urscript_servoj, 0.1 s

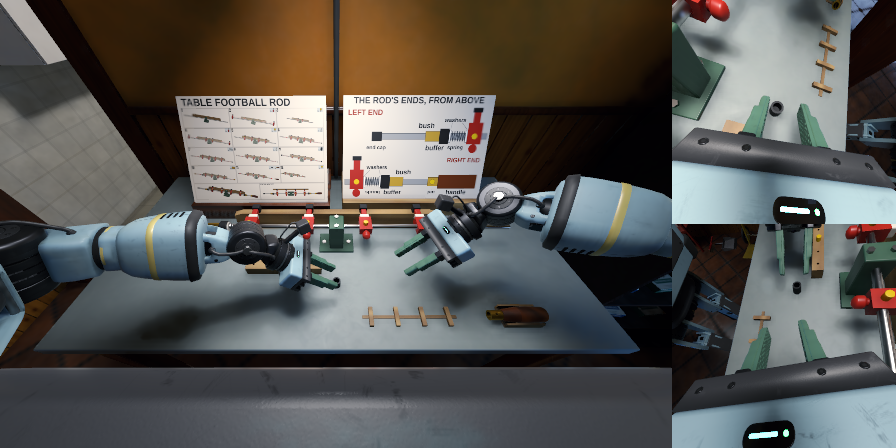R joints 102 57 -108 107 -43 51 -81, 396 -155 1013, -17 74 -65, 97 25 2, 40. L joints 88 41 -102 111 -81 28 -27, 393 13 957, 2 -77 -64, -99 -9 8, 40. Torso joints 504. Base. Head 0 46. Camera 112 0 1430, 69 0 -72, 0 -100 0
servoj([1.7748, 0.9960, -1.8902, 1.8619, -0.7570, 0.8888, -1.4056]) # right
rq_move(163) # right
servoj([1.5277, 0.7125, -1.7767, 1.9366, -1.4208, 0.4872, -0.4742]) # left
rq_move(163) # left
set_torso([0.504])
set_base([0.000, 0.000, 0.0000])
set_head([-0.0010, 0.8070])

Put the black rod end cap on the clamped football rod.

servoj([1.8044, 1.1054, -1.8776, 1.8341, -0.7232, 1.0215, -1.4805]) # right
servoj([1.5106, 0.6702, -1.7588, 1.8983, -1.4060, 0.5022, -0.6003]) # left
